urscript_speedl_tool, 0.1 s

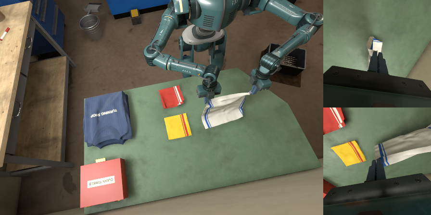R 180 842 379, 4 98 -21, 99 0 16, 2. L 439 841 429, 3 98 -20, 16 -21 -97, 2. Base. Camera 1843, -7 92 38, 100 8 0

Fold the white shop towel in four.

speedl(in_tool([0.150, -0.004, 0.081, -0.01, 0.06, 0.00]), a=5) # right
rq_move(255) # right
speedl(in_tool([-0.004, -0.145, 0.083, 0.07, 0.02, -0.01]), a=5) # left
rq_move(255) # left
set_base([0.000, 0.000, 0.00])
